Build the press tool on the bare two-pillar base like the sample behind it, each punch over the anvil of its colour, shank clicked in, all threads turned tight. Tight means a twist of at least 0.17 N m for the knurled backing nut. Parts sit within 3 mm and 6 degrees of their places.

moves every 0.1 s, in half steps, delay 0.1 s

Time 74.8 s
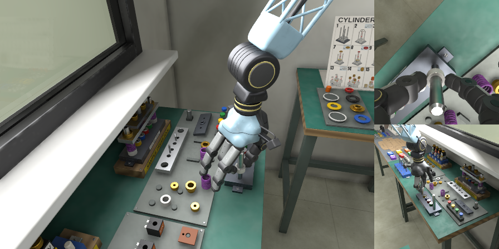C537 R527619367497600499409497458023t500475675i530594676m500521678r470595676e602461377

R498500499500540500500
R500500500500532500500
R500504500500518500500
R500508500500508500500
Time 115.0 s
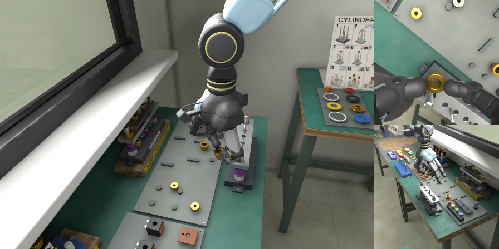C537 R515603365500600500458500591021t500475658i530606672m500520660r470595676e594450350

R553486511499440497500i500501499
R544498508498452499500
R528506506498468499500i500500499
R514508503i500497501
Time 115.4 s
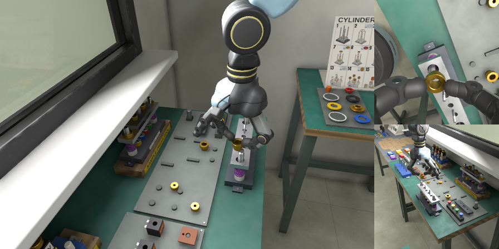C537 R525599367501600500423501564021t500475658i530605672m500520660r470595676e603445357

R504506500i500495502
Ri500494503
Ri500494503
R500500500500500500500i500494503
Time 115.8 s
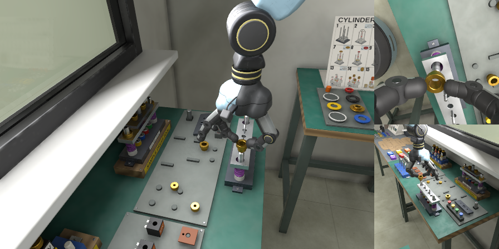C537 R527600367501600499420501559021t500475658i530600674m500520660r470595676e603445358

R500500500
Rt500511494i500499500m500484491r500501499
R500502500499500502500t500516491i500501499m500476485
R499506502t500517490m500475484
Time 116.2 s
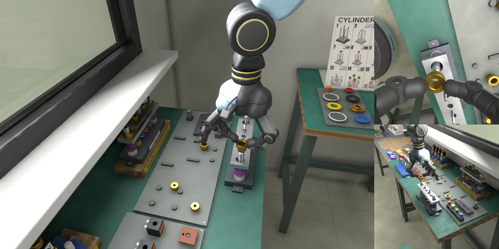C537 R527600368501600499419501559021t500475658i530595676m500520660r470595676e603445358

R499512502499500502500t500518490i500500501m500474484
R500518500t500519490i500499501r500499500
R501528498
R500534500
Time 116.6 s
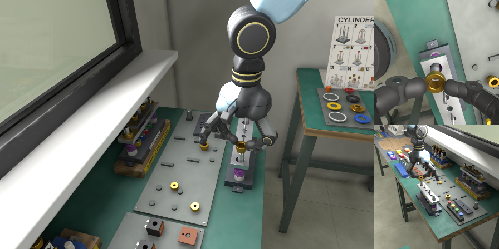C537 R527602368500600499419501559021t500475659i530596676m500520660r470595676e603446359

R499532502
R500526500
R500520500
R500518500
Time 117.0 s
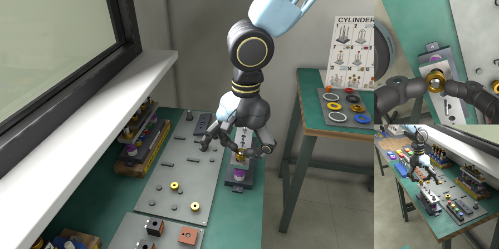C537 R527609368500600499419501559020t500476659i530595677m500519660r470594676e599450360

R500512500
R500514500
hold
hold
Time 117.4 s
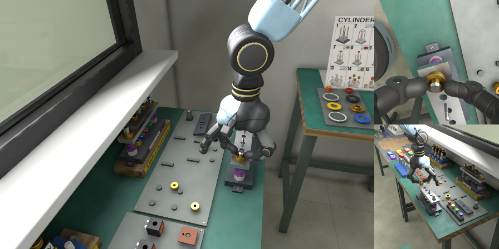C537 R527610367500600499419500559021t500476659i530595677m500520660r470594676e598451360

hold
R499510502
R499514502
R499518502501500503500
R499522502
R499526502
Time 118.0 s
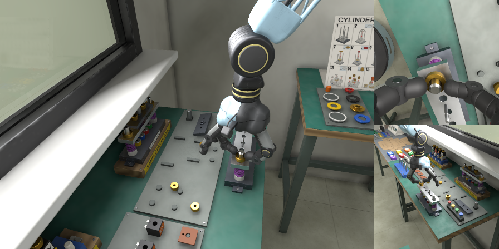C537 R527611368499600499419500559021t500476659i530595677m500520660r470594676e598451360

R499526502
R499530502
R499532502
R499534502
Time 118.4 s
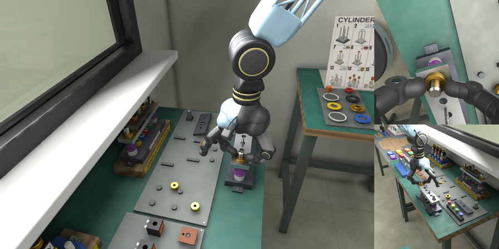C537 R527613368499600499419499559021t500475658i530595677m500520659r470594676e597452361

R499534502
R497502501
hold
hold
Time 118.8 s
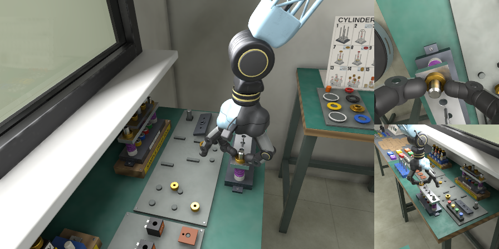C537 R527613368499600499420500559021t500475658i530595677m500519660r470594676e597452361

R499504502
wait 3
R499504502
R499502502
hold
hold
R499502502t500510495m500485493
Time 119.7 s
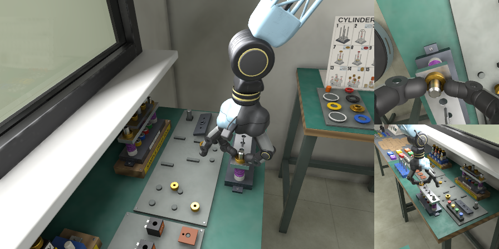C537 R527613368499600499419500559021t500475659i530595677m500519660r470594676e597452360

R499500502t500499500m500499500
R499494502m500501500
R501488503m500501500
R508472515
R513458530501498498500t500499500i500502499m500501500r500502499
R499456547t500497500i500516491m500505500r500516492
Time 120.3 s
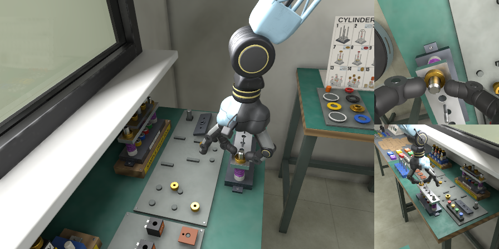C537 R527611368499600499419499559022t500474659i530595677m500520660r470594676e599450360

R478468557499500497500i500519489m500506500r500520489
R453490565499504497500t500498499i500519488r500516490
R438508569i500515489r500514490
R431532572i500511492r500510493
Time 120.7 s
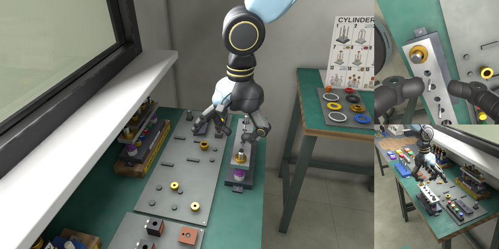C537 R524604379500600499420501559030t500472658i530613666m500525660r470612666e602450364

R430552574i500507494r500507495
R439570569r500504497e456594544
R449578564
R462578552502498501500i500501499r500502498
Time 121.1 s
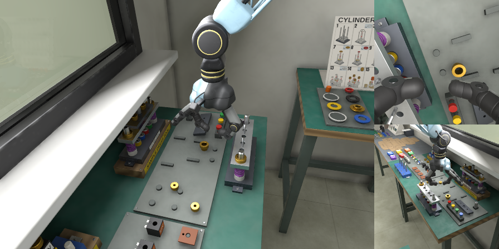C537 R511613394501600499420502560031t500472657i530623658m500526660r470623658e593466372

R473568542
R484544521502498501500
R493520508r500503497
R500504500
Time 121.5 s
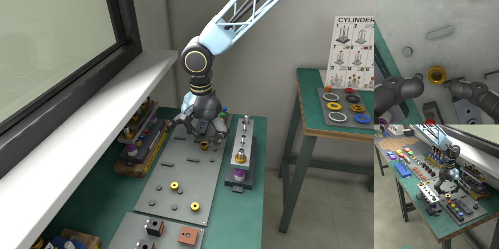C537 R505626403502600499419502559031t500472657i530624657m500526660r470622659e587481378

hold
hold
hold
hold
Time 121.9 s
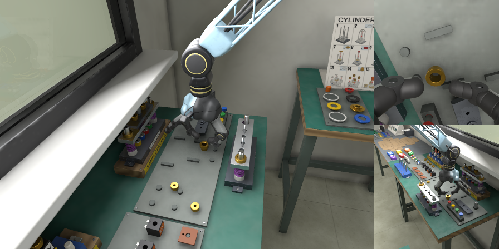C537 R505627403501600499419501559031t500472657i530624657m500526660r470622659e587482377

R501504498
R499510497
R499514497
R501514498
R501512498
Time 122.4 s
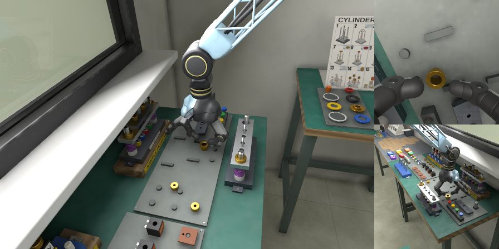C537 R504628402501600499419501559031t500472657i530624657m500526660r470622659e587483377

R500508500t500502501m500498500r500502498
R500504500t500505501m500495500
R500502500t500505500m500495500
Rt500504500m500495500
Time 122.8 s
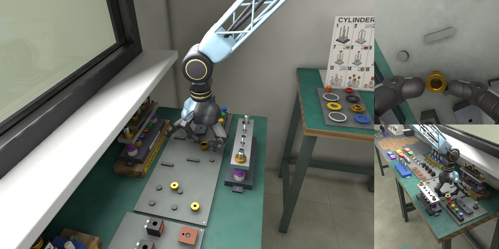C537 R505630402501600499419501559028t500473658i530624657m500524660r470622660e586484377

Rt500503500m500495500
Rt500499499m500498499
Rt500503497i500496504m500493496r500501499
Rt500506496i500493506m500488494r500497503
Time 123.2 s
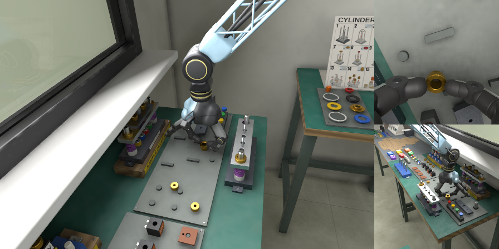C537 R505630402501600499419501559022t500475658i530624657m500521660r470621660e586484377

R500496500t500508496i500493506m500487494r500493506
R502490501t500509496i500492506m500486493r500492506
R508474502i500492506r500492506
R522454505t500510495i500492506r500494504
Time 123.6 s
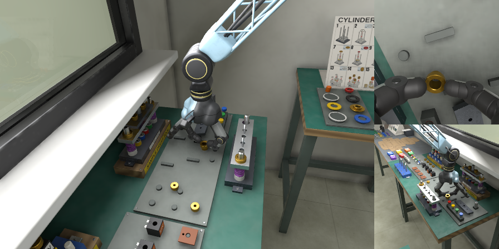C537 R505629402501600500419501559022t500475658i530615665m500520660r470614666e586483377

R540432510i500492505r500494504
R556420514i500492505
R567416516500500500500i500493504r500495503
R576416514i500493504e571416504
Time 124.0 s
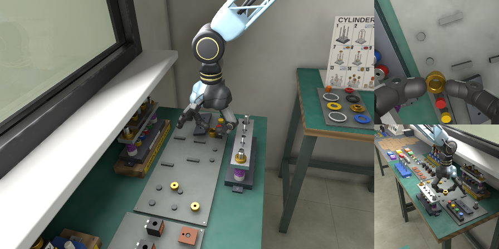C537 R513616404500600500419500559022t500475658i530606671m500520660r470607671e593472377

R582422513
R586436513i500496502r500497502
R583456511
R575476509i500497501r500498501
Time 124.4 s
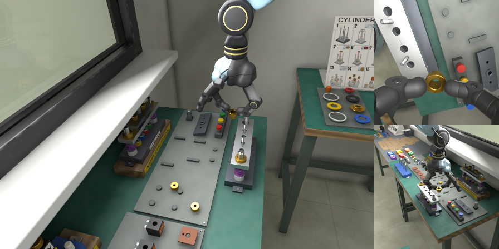C537 R530602407500600500419500559022t500475658i530599675m500520660r470603673e607455377

R555490507i500497501r500500499
R528502504
R506504501i500498501r500498501
Rr500494503
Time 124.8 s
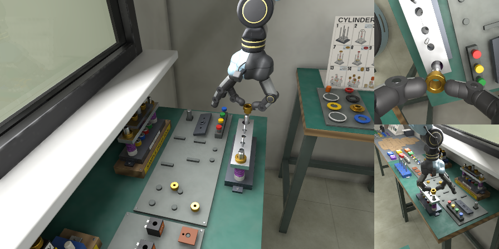C537 R539600408500600500419500559022t500475658i530596676m500520660r470602673e615449377

hold
hold
R500504500t500514493i500501499m500479489r500499500
R500506500497500501500t500517490m500475485
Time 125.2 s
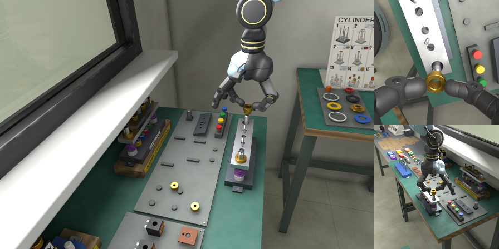C537 R539600408501600500419501559022t500475658i530595676m500520660r470596676e614449377

R500512500m500474485r500499500
R500518500t500518490i500499500
R498526499
R498532499
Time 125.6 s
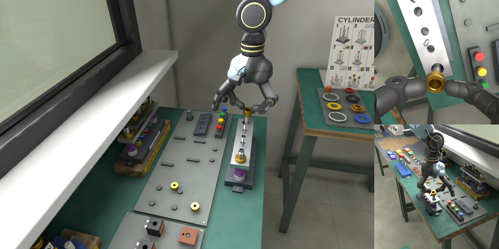C537 R539603408500600498419501559021t500475659i530595676m500520660r470595676e614451379

R500532500
R500526500
R500518500
R500514500
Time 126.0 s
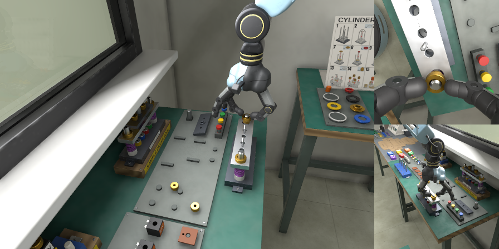C537 R539609408501600498419501559021t500475659i530594676m500520661r470595676e611454380

R500514500
R500512500
hold
hold
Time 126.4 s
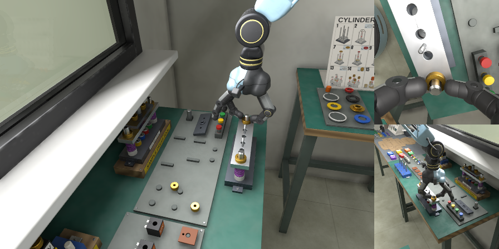C537 R539612408500600498419501559021t500475659i530594676m500520661r470595676e610456381

hold
R500490500
R498482499500496500500
R498482499500472500500e516498513
R498488499500446500500
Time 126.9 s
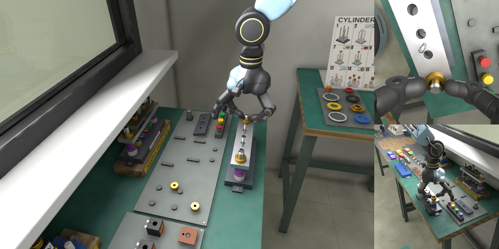C537 R539610408500600499419501558021t500475659i530594676m500520661r470595676e611455380

R500496500500430500500
R501498498500432500500
R500502500500454500500
R500506500
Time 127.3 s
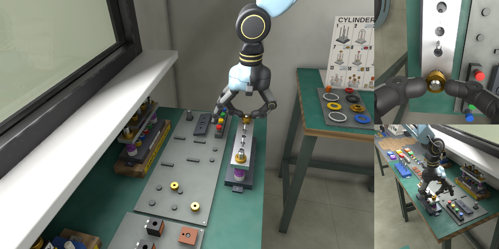C537 R539609407501600499402501520021t500475659i530594676m500520661r470595676e614456385

R500512500
R498516499
R500514500
hold
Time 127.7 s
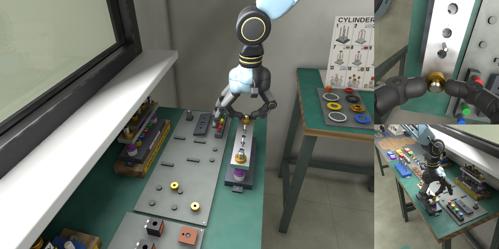C537 R539610407501600499401501512021t500475659i530594676m500520661r470595676e614458386

R500510500
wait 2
R500512500
R500518500
R500522500
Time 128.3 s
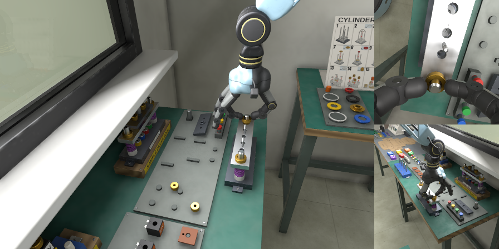C537 R539611407501600499401501512021t500475659i530594676m500520661r470595676e614458386

R500524500498502499500
R500524500
R500526500
R500526500m500473484r500499500
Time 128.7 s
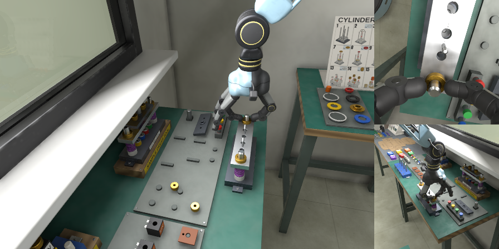C537 R538612407502600499401502512022t500475658i530594676m500520660r470595676e613459387

R501530498
R501532498
R503534499
R503538499
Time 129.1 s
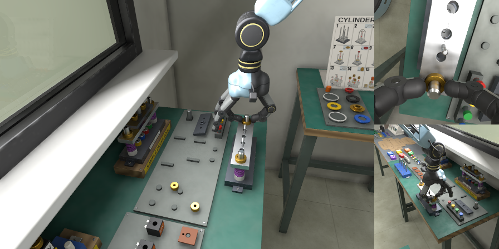C537 R538613407501600499401502513022t500474657i530594676m500520659r470594676e613460387

R499502502
R500500500
R500504500500500500500
R500504500
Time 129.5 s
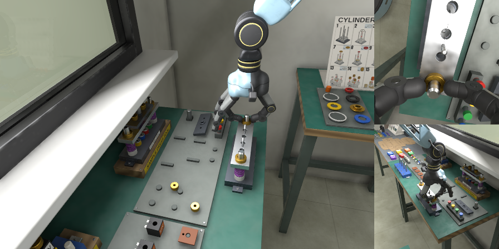C537 R538613407502600499401502513022t500474658i530594676m500519660r470594676e613460386

hold
hold
R503504499
R503502499
hold
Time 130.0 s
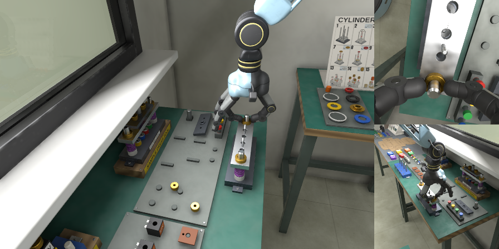C537 R538613407502600499401502512022t500474658i530594676m500519660r470594676e613459386

hold
R500502500t500510495m500485493
R500500500t500499500m500499500
R500494500m500501500
R501490503t500499500
R501490523501498498500t500498500m500502500
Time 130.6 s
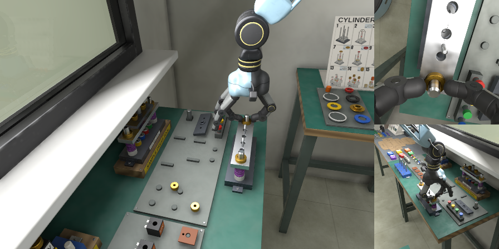C537 R538612407502600499401502512022t500474659i530594676m500520660r470594676e613459386

R497496546501496498500t500501500i500506498m500501500r500506498
R482508563t500502500i500515492r500518491
R463518564500498500500i500517491r500520489
R444528556t500502499i500516490r500518489
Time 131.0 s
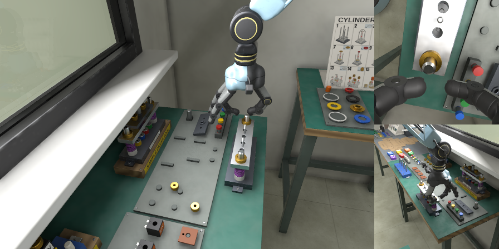C537 R536612417502600499401503511023t500475659i530604671m500521660r470606671e614462389

R434534546i500514490r500513490
R435536535i500512491r500509492
R444534527t500501500r500506495
R466524513
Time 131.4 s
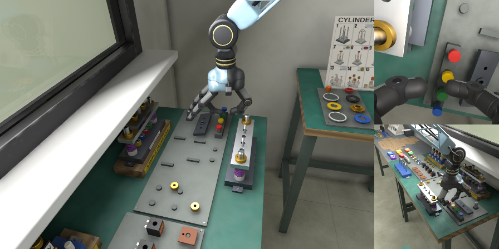C537 R524619426503600499401503510022t500476658i530622659m500521660r470622659e606475393

R486512504i500501499
hold
hold
hold
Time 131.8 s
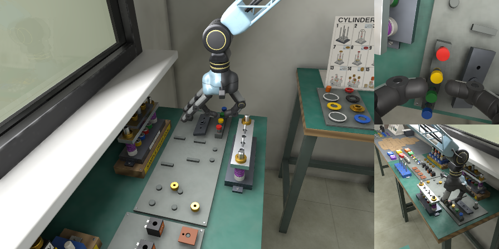C537 R521621427503600499401503510021t500476658i530624658m500521660r470624657e603480394

R500506500501502498500r500500499
R500510500e498508504
R500516500r500501499
R502514501502500501500
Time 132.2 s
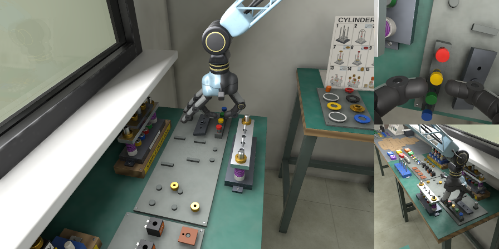C537 R521622427503600500401503511021t500476658i530624657m500521660r470624657e603481394

R501512498
R499508497t500502500m500498500
R500506500t500505500m500495500
R500504500m500495500
